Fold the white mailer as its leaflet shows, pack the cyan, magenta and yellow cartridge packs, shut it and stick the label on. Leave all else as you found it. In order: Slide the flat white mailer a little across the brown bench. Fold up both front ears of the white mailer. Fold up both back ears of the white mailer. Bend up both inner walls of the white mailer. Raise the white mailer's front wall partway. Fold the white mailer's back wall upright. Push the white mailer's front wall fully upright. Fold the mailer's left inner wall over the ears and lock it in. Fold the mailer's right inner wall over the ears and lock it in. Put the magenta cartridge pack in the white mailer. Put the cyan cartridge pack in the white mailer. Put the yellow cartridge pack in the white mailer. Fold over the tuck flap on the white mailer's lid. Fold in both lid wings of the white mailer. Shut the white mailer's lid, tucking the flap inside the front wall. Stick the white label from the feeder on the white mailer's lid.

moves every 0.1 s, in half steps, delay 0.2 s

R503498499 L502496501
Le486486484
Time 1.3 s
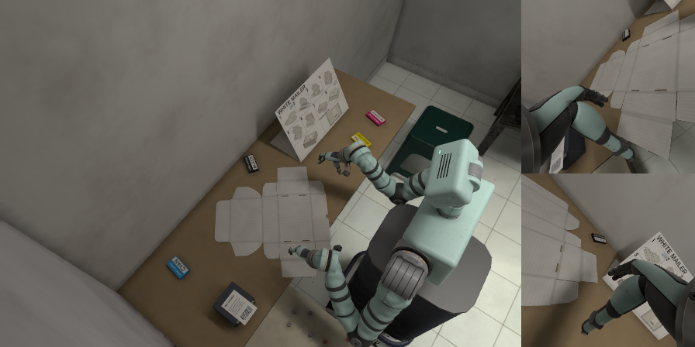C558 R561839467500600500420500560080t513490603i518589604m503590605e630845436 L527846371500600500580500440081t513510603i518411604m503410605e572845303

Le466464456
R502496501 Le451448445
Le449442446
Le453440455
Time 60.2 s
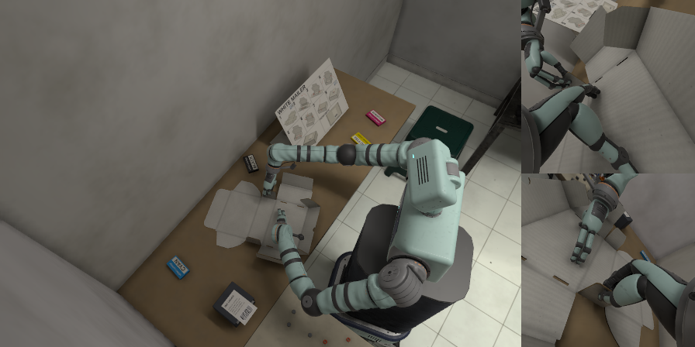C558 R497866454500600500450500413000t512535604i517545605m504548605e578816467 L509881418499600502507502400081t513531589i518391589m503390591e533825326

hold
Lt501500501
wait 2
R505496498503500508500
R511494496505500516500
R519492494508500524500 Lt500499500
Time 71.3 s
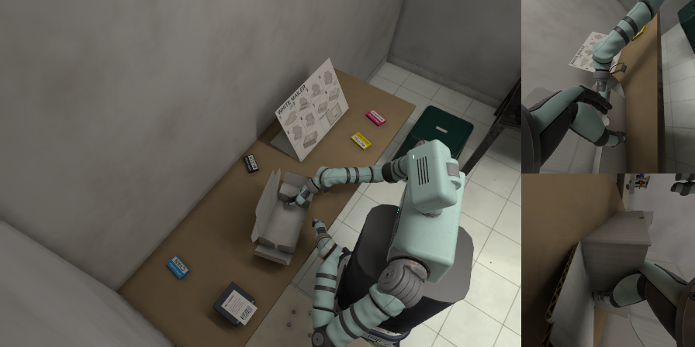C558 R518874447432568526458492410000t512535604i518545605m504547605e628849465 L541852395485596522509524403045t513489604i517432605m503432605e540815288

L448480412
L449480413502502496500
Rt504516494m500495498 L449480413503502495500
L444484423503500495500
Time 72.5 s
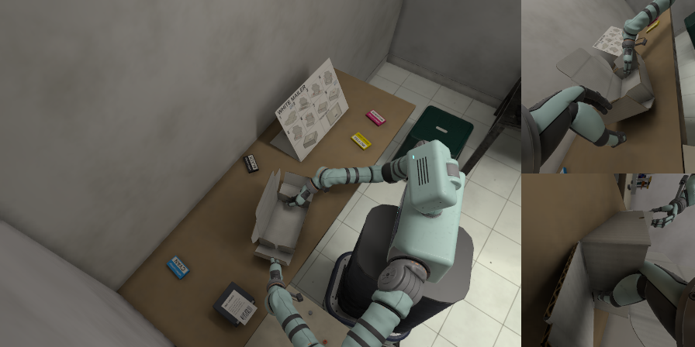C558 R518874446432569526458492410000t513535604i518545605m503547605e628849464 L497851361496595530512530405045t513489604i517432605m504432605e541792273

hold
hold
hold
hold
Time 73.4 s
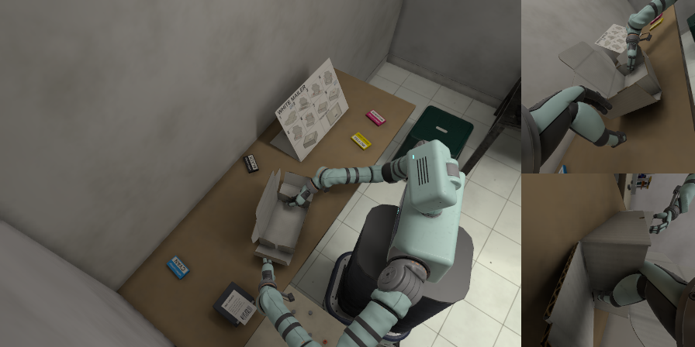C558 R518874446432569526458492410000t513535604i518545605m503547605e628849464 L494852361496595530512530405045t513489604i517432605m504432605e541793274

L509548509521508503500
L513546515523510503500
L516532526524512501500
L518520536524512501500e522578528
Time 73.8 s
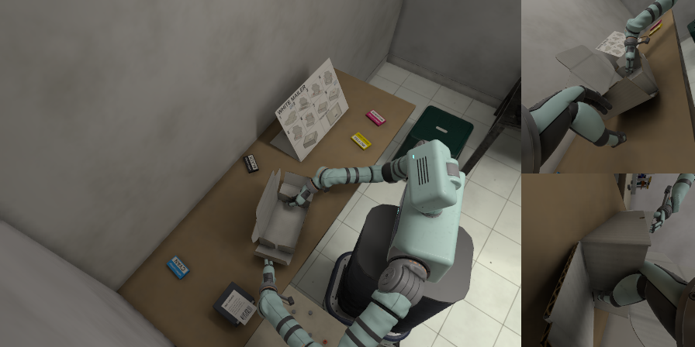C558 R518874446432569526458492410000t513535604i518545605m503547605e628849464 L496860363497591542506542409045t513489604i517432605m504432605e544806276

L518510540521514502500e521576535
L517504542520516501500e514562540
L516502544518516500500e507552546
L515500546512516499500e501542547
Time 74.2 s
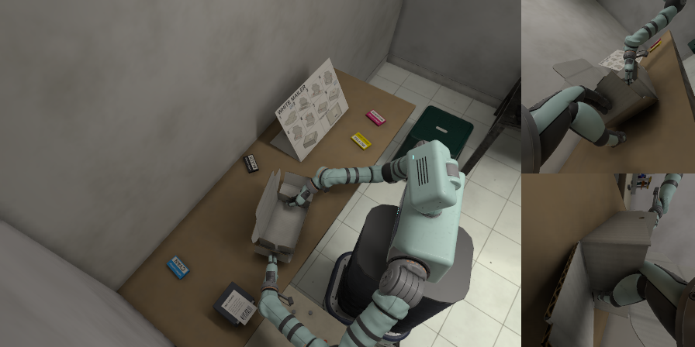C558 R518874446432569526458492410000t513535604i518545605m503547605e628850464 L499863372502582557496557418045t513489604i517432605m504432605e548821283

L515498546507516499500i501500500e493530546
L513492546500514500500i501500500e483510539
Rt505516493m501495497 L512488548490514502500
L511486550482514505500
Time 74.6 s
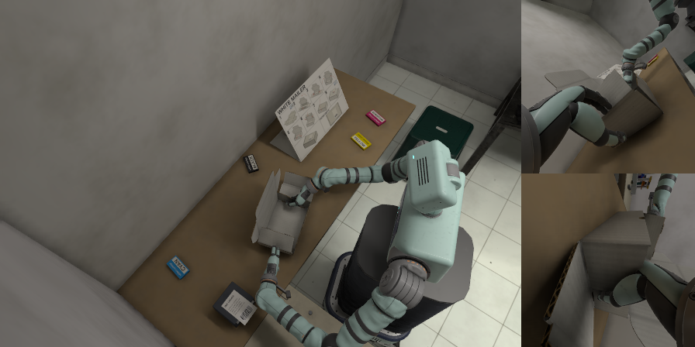C558 R518874446432569526458492410000t513535604i518545605m503547605e628849464 L502862382510578562487562423045t513489604i518431605m504432605e547828293

L512486548477514506500
R501510503503500504500 L511492546472514506500
L509498540471512510500
L508506529474510516500
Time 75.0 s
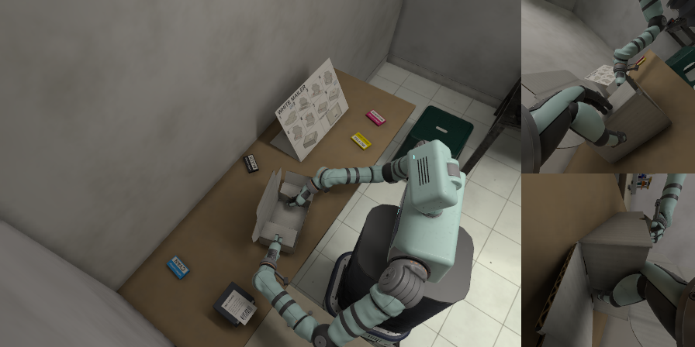C558 R518874446432568527457493410000t514535604i518545605m504546605e628849464 L504860391513587547476548416045t513489604i518432605m504432605e538822299

L507514517476508522500
L507518512477506524500
Ri499489496 L506522510480504526500
L507522508481500529500i499500500
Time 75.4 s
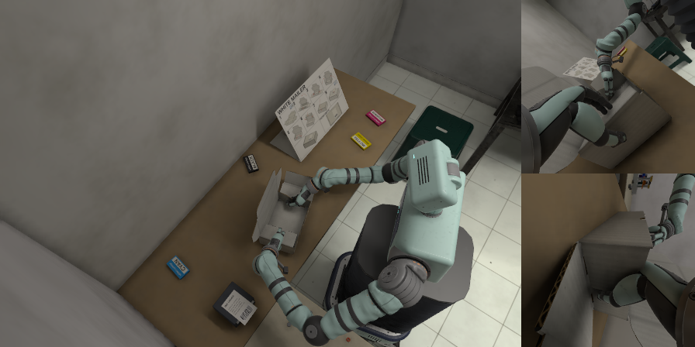C558 R518874446432568527457493410000t514535604i518545605m504546605e628849464 L505864396502596528465527410045t513489604i518432605m504432605e532817303

L505520507482496527500
L503512504489498517500
hold
Li500502500
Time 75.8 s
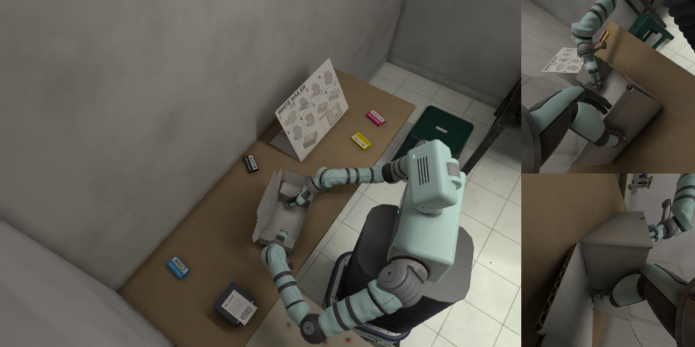C558 R518874446432568527457493410000t514535604i518545605m504546605e628849464 L505868396484597517463510408046t513490604i517431605m504432605e531815304

hold
Rt503516493i498488494 L502500501502500501500t500497500i501500500m500503500
Rt503517493 L503502499505500509500t500495500m500505500
Rt503518492 L502504496510502516500m500505500
Rt504518492i500489495 L502504496513502520500t500495500m500500499
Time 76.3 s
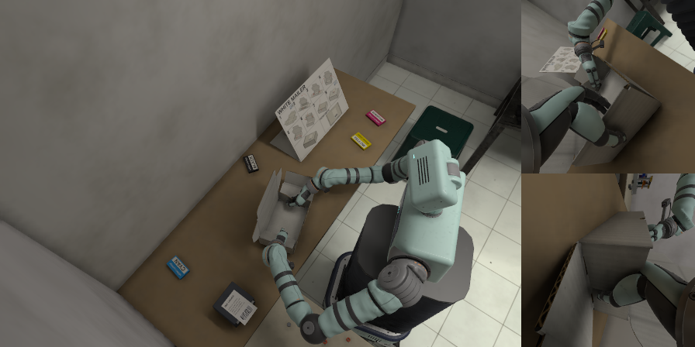C558 R518874446432568527457493410000t514535604i517545605m504546605e628849464 L505868396483597518462511408045t513489604i518431605m504433605e532816303

L502506496513502520500t500495499i500505500m500502499e517512479
L501506494519506516500t500495499i499506500m500502499
L500506491526510515500i499507500m500503500
L499504488530512517500t500496500i500507500m500503500
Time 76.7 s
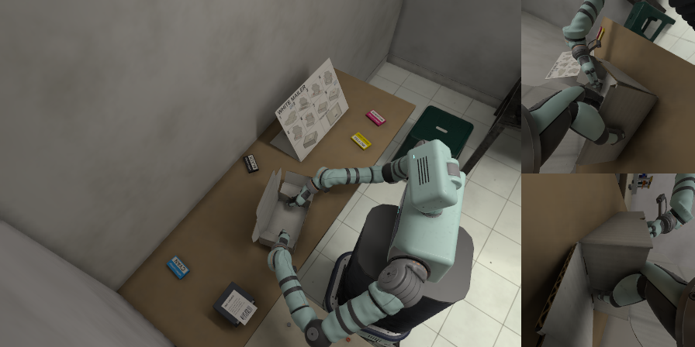C558 R518874446432568527457493410000t513535604i515545605m504546605e628849464 L505870396470591528459514410039t513484604i518431605m503434605e536819298

L498504490529510514500t500496500i500506500m500503500
L498504495519506507500t500495500m500503500
L498502499508504502500t500494499i500507499m500504500
Lt500494499i500508499m500504500
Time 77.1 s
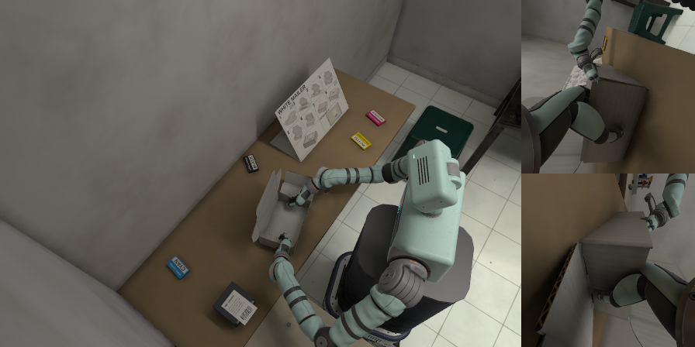C558 R518874446432568527457493410000t513535604i515545605m504546605e628849464 L505871394464580548450527418032t513480604i517434606m503437605e544827295

L499500502503502499500t500493498i500509498m500505499
L499502502t501491498i500508499m500504499
L501504503t501491498i500508499m500504499
L501506503t501490498i500508499m500504499
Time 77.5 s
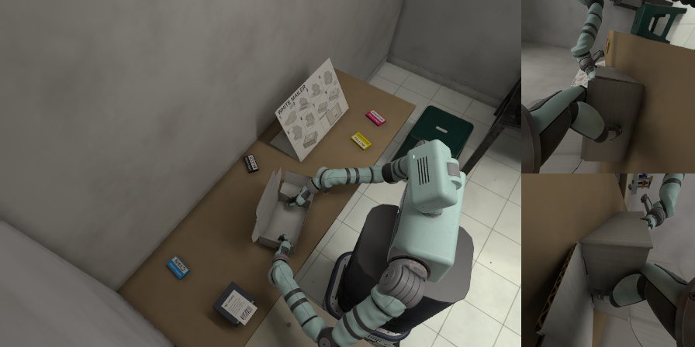C558 R518874446432568527457493410000t513535604i515545605m504546605e628849464 L504871394465578551448529419024t513476603i518438605m503441605e545828296

L499510502t501489497i500509498m500505499
Lt502488497i500510498m500505499
L501506503500502500500t502487497i500510498m500506499
Lt503486496i500510498
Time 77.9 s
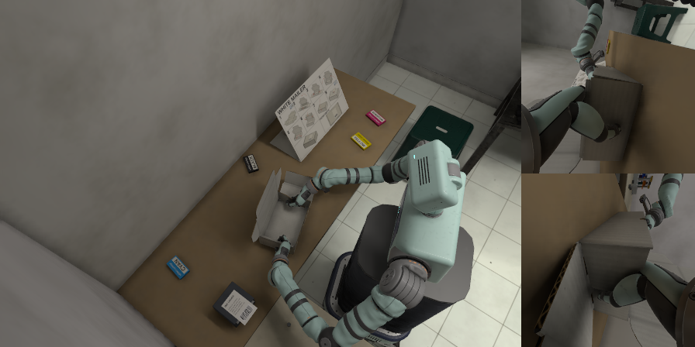C558 R518874446432568527457493410000t513535604i515545605m504546605e628849464 L504872394465578551449530420021t512475603i518440605m503442605e545828296

Rt503517492
hold
hold
L500510504
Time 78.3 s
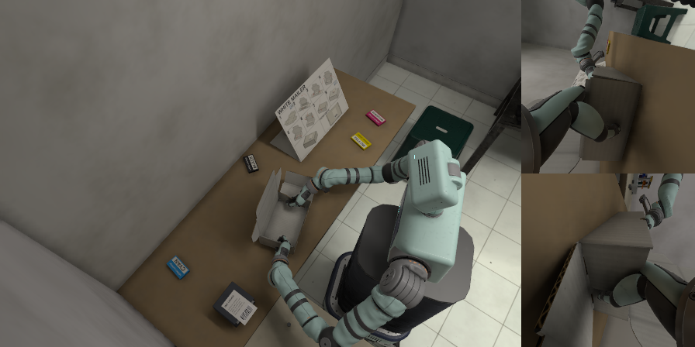C558 R518874446432568527457493410000t513535604i515545605m504546605e628849464 L504872394465578551448530420019t512474603i518441605m503443605e545828296

Rt503515494i502490496 L500514504500500500500t503488496i499508498
Rt503514494i502491496m500496498 L501516503496498503500t503490497m500503498
Rt503513495 L502520505494496504500t502491498m500503499
L502520505488494505500t502492498i500506499
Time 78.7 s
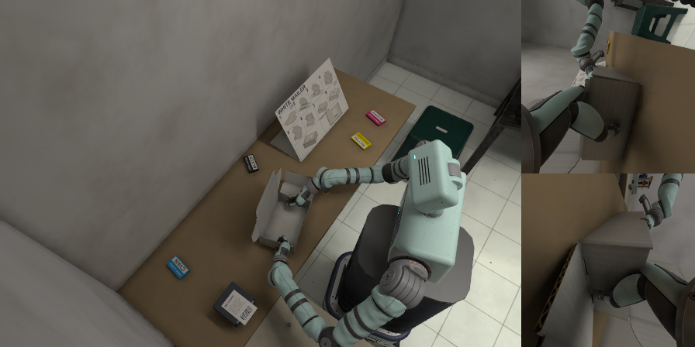C558 R518874446432568527457493410000t513535604i517545605m504546605e628849464 L504872394465579551449529419019t512474603i517442605m503444605e545828296

R502510501501498503500t502512495m500497498 L502522505485490508500
Ri499492497 L502522505481488511500
Rm500497499 L504522506478486514500t502492498i500504499m501502500
L505518509475484514500m500502500
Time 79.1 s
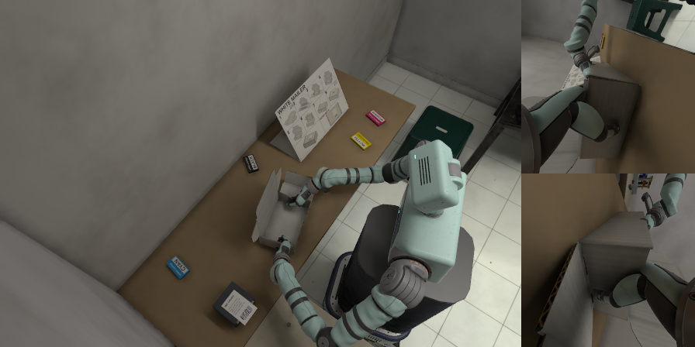C558 R518874446432568527458493410000t513535604i518545605m504546604e628849464 L504873394460583540454520413014t511472603i517446604m503446604e541824295

Rt503511496 L504516511477484515500i500503500
L499508506487488513500
Lt502492498m500501500
R501508503 Lt502491498i500502499m500502500
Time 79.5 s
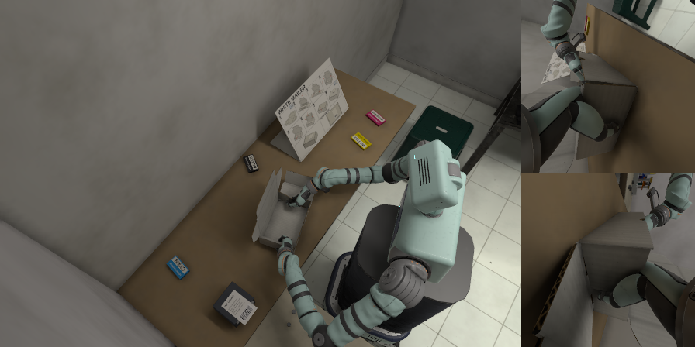C558 R518874446432568527458493410000t513535604i518546605m504546605e628849464 L504875394451585520463501407012t512472603i517448604m503448604e541825298

hold
Lt501491498i500503499
Rt504520491i498487494m500495497 L501500503505504498500t502483494i500508498m501504499
Rt505529483i498480489m500491495 L501494503516512495500t503473487i500515494m501508496
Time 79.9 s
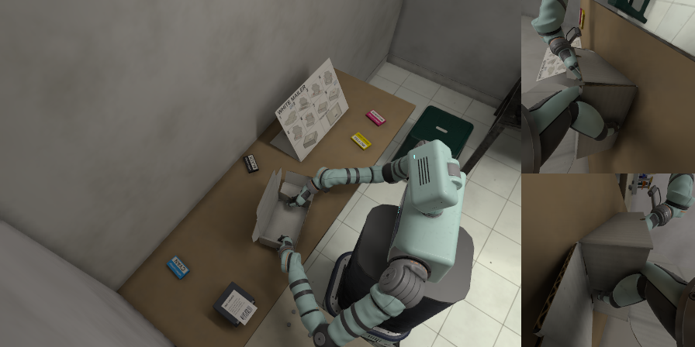C558 R518874446432568527458493410000t513535604i518545605m504546605e628849464 L504875394449584519464500407010t512471603i517449604m503449604e541825298

Rt506531482i499479488m500490495 L500488500523518494500t504471485
L500488500526518493500t504469484i499511495m500506497
L500490500526516493500m500506498
Rt505530482i499479488 L501494498526518493500t502468483i499510496m500505499
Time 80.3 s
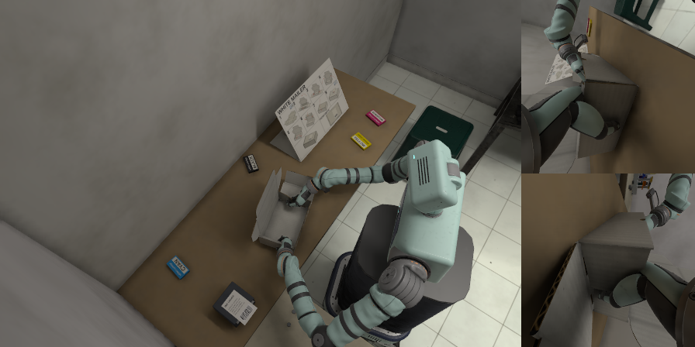C558 R518874446432568527458493410000t513536604i517545605m504546604e628849464 L504874394456584532457512411005t514471603i518454602m504453602e539820295

L502496501523516494500t502468483i500513495m500507498
L503496504514508498500i500513494m500508497
Lm500506497
Li498511495
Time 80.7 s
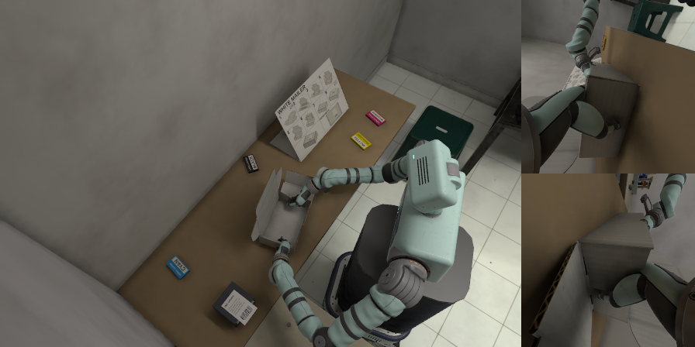C558 R518874446431568527458493410000t514536604i517545605m504546604e628849464 L504873394464580547451527417005t514471604i519454603m504454604e541823295

hold
Rt505527485i499481490m500492496 L504500500506506501500t501470485i498509496m500505497
Rt504525487i499483491m500493496 L504506500t500472487i498508497m500504498
Rt504523488i499484492m500494497 L504512500t500474488i499507497
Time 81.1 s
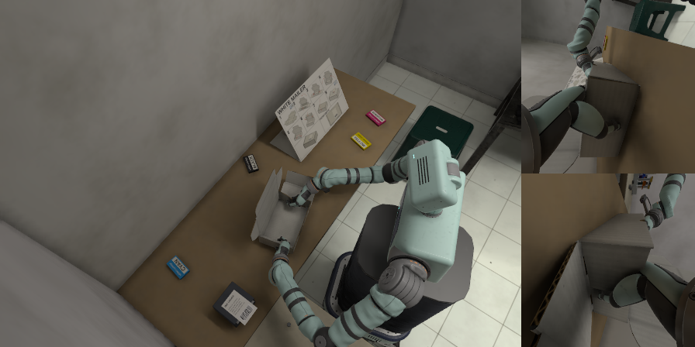C558 R518874446432568527457493410000t514536604i517545605m504546604e628849464 L504873394463580547451526417005t514471604i518454603m504454604e541824295

Rt504522489 L504516500504504502500t499475489i500506498m500503498
Rt503521490 L504518500500502504500t502476490i500508497m500504498e503506504
Re503504495 L504520502495500506500t503477491e495496502
Rt503521491i498485493m500495498 L504518502495500506500t503479491
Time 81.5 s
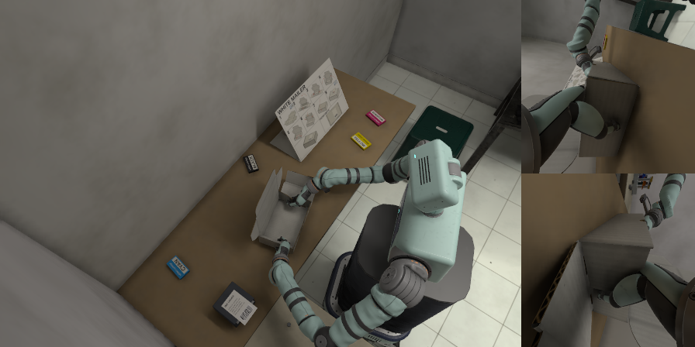C558 R518874446431568527457493410000t514536604i518545605m504546604e628849464 L504874394463581545453525416005t512470604i518453604m503453604e540822295

L505518503499500506500
Rt503520490 Lt503481492i499509496
hold
hold
